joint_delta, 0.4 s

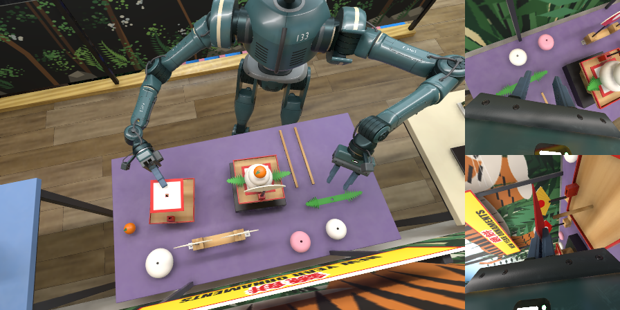R joints 38 52 -28 74 -53 44 19, 631 -325 188, 70 69 -17, -12 -12 -98, 3. L joints 111 62 -108 112 -103 58 40, 532 253 219, 56 -15 -82, -26 -97 0, 44. Torso joints 427. Base. Camera 789 -32 1020, -34 -9 -94, -18 98 -3

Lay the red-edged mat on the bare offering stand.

R495491503486502501484502 B500500500
